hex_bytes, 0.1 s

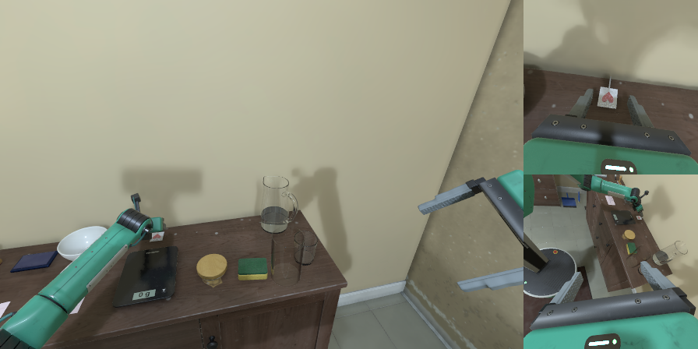R 277 253 287, -69 67 26, -4 -39 92, 110. L -398 600 745, -13 67 73, 98 -1 18, 66. Camera 1466, 0 45 89, 100 -1 0

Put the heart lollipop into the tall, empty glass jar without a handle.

800800800800800800000800800800800800800676
